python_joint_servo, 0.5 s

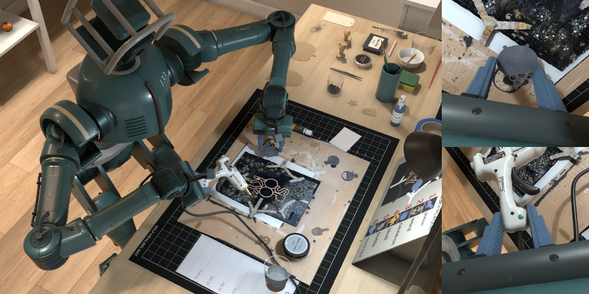R joints 82 52 -77 125 -71 59 6, 346 -41 138, -8 69 -72, 87 -31 -39, 32. L joints 94 64 -97 125 -90 87 2, 365 251 50, -1 2 -100, -85 -52 0, 50. Torso joints 253. Base. Camera 999 -739 1345, -43 51 -74, 77 64 0
right.servo_j([1.432, 0.908, -1.342, 2.186, -1.236, 1.024, 0.112])
right.gripper.move(0.032)
left.servo_j([1.643, 1.120, -1.690, 2.182, -1.578, 1.525, 0.042])
left.gripper.move(0.050)
torso.move(0.253)
base.move(0.000, 0.000, 0.000)

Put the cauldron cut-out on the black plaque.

right.servo_j([1.431, 0.910, -1.341, 2.187, -1.234, 1.021, 0.110])
right.gripper.move(0.000)
left.servo_j([1.648, 0.906, -1.691, 2.045, -1.557, 1.504, -0.861])
left.gripper.move(0.045)
